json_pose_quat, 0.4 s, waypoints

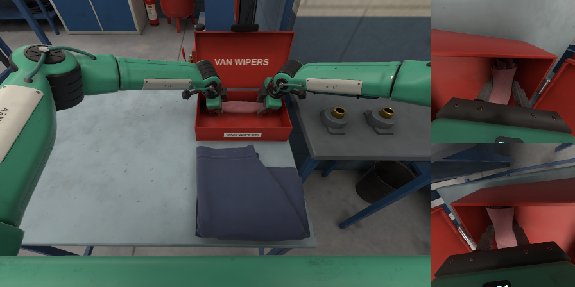R 739 -181 30, 37 21 -91, -93 0 -38, 43. L 743 -18 31, 38 -22 -90, 92 0 39, 44. Base. Head 0 52. Camera 132 -1 573, 61 0 -79, 0 -100 0
{"right": {"position": [0.739, -0.181, 0.030], "rotation": [0.207, -0.703, 0.677, -0.062], "gripper": 0.043}, "left": {"position": [0.743, -0.018, 0.031], "rotation": [0.216, 0.705, 0.673, 0.063], "gripper": 0.044}, "base": [0.000, 0.000, 0.000], "head": [-0.001, 0.908]}

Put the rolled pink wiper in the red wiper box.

{"right": {"position": [0.721, -0.184, 0.066], "rotation": [0.205, -0.703, 0.678, -0.060], "gripper": 0.044}, "left": {"position": [0.722, -0.014, 0.065], "rotation": [0.209, 0.706, 0.674, 0.058], "gripper": 0.045}, "head": [0.003, 0.899]}
